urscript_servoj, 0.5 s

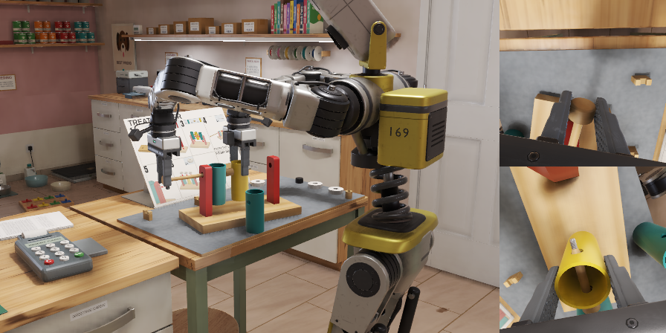R joints 92 12 -94 91 -87 86 -166, 419 15 1011, -1 0 -100, -91 42 1, 49. L joints 108 37 -120 83 -73 73 -74, 515 222 1011, 1 0 -100, 91 -42 1, 27. Torso joints 474. Base. Camera -492 1272 1390, 56 -80 -23, -82 -57 -1
servoj([1.6113, 0.2065, -1.6445, 1.5832, -1.5226, 1.5019, -2.9060]) # right
rq_move(141) # right
servoj([1.8889, 0.6444, -2.0943, 1.4570, -1.2761, 1.2796, -1.2957]) # left
rq_move(193) # left
set_torso([0.474])
set_base([0.000, 0.000, 0.0000])

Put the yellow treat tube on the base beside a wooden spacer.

servoj([1.6139, 0.2021, -1.6477, 1.5832, -1.5262, 1.5050, -2.9014]) # right
rq_move(102) # right
servoj([1.8879, 0.6438, -2.0931, 1.4565, -1.2742, 1.2797, -1.2950]) # left
rq_move(255) # left
set_base([0.000, 0.000, 0.0004])
